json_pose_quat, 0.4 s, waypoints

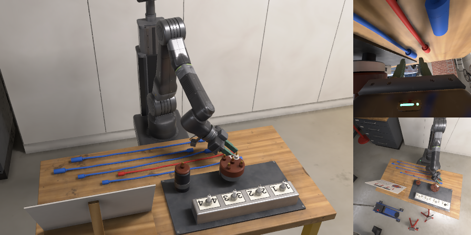R 522 202 40, 29 71 -64, -92 38 0, 36. Base. Camera 1556 -281 1043, -78 19 -59, 23 97 0
{"arm": {"position": [0.522, 0.202, 0.040], "rotation": [0.350, -0.503, 0.754, 0.235], "gripper": 0.036}, "base": [0.000, 0.000, 0.000]}

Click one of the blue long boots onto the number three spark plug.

{"arm": {"position": [0.526, 0.210, 0.016], "rotation": [0.353, -0.494, 0.760, 0.231]}}
